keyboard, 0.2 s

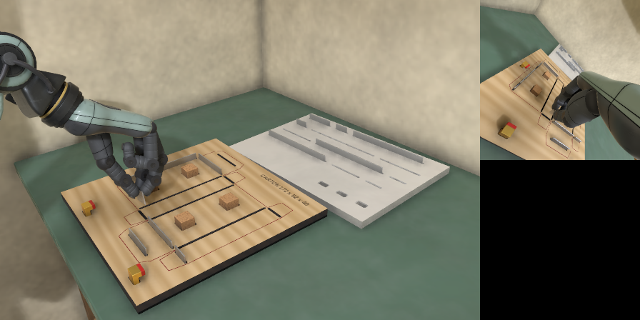R -184 375 608, 15 98 -11, 82 -6 57, 0, tips 19 48 148, 30 63 150, 8 64 149, -13 52 67. Base. Camera 447, -3 48 87, 100 5 0

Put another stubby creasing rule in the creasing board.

> a3 f15 l1
